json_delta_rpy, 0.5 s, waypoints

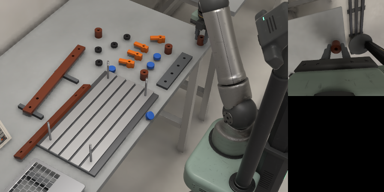R 373 -406 20, 0 0 -100, -100 10 0, 32. Base. Camera -190 1128 1349, 32 -60 -73, -85 -52 5

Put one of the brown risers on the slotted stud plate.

{"arm": {"position": {"x": 6.5, "y": 81.6, "z": 42.3}, "rotation": {"roll": 0.2, "pitch": 0.1, "yaw": 10.8}, "grip": 0.22}, "base": {"forward": 0.0, "left": -0.1, "turn_left": 0.0}}
